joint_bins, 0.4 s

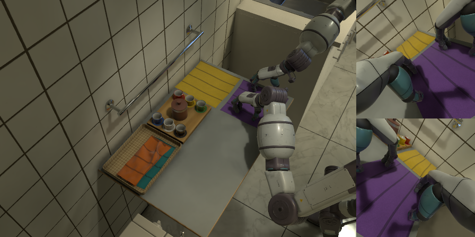R joints 103 71 -107 135 -154 65 -95, 553 -264 23, 0 0 -100, 100 -5 0, 64, tips 21 15 153, 30 100 155, 6 100 154. L joints 60 21 -55 120 18 -88 40, 598 -86 26, 1 0 -100, -91 41 -1, 64, tips 21 -16 153, 30 -100 155, 6 -100 155. Torso joints 444. Base. Camera 507 987 1278, 24 -58 -78, -94 -35 -2

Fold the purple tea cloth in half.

126 127 128 127 127 128 129 139 128 128 128 128 128 128 128 128 128 128 128 128 127 128 129 128 138 128 128 128 128 128 128 128 128 128 128 128 128 128
